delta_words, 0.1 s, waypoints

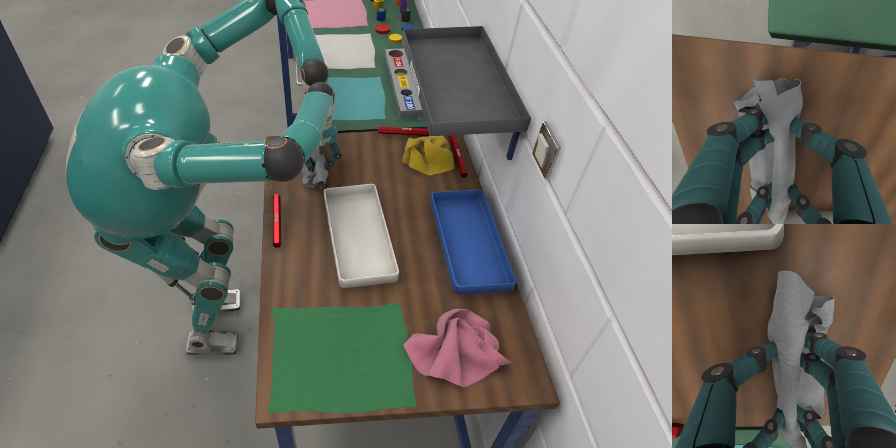R -51 1013 1156, -2 100 -1, -99 -2 -14, 11, tips 0 -15 144, 12 16 146, -12 11 145. L -69 1012 1269, -2 100 0, 99 2 11, 7, tips 0 14 143, 12 -11 145, -12 -9 144. Base. Camera 1045, -1 74 68, 100 1 0

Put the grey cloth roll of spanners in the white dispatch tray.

R left 4 up 27 tipaway 0 close 11t500512495i500489496m500491497 L left 5 up 27 tipaway 0 close 6t500493498i500506498m500504499 B500501500
